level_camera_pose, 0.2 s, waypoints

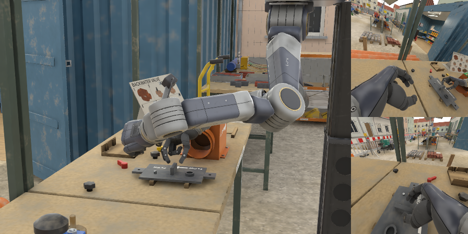R -1 476 1477, -13 79 -60, -98 0 21, 32, tips 15 23 124, 24 70 125, 7 70 125, -10 40 66, -21 39 60. L -64 293 1047, 27 58 77, 95 -1 -32, 28, tips 15 -25 125, 24 -68 126, 7 -68 125, -10 -40 66, -22 -39 60. Base. Camera 544, 0 21 98, 100 0 0
R500619619487579440402500521032t500500500i500500500m500500500r500500500l500500500 L484573512527558577595499468028t500500500i500500500m500500500r500500500l500500500 B500500500

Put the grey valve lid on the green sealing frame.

R499623618487579440402500521027t500504500i500496500m500496500l501500500 L484573512527557577595499468028r500500499
